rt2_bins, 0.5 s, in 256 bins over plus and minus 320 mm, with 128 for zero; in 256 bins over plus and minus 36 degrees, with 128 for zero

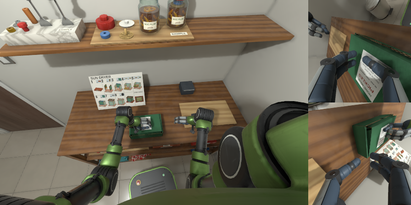R 408 -276 152, 39 59 -71, 16 71 68, 20, tips 0 -6 145, 12 31 146, -12 31 147. L 447 -64 118, -14 -78 -61, -13 63 -76, 12, tips 0 15 145, 12 -15 146, -12 -14 146. Base. Camera 102 -18 939, 54 -14 -83, -25 -97 0

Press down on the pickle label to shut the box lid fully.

0 128 128 128 128 128 128 216 128 128 128 128 128 128 128 128 128 127 128 121 128 128 128 230 128 128 128 128 128 128 128 128 128 128 128 128
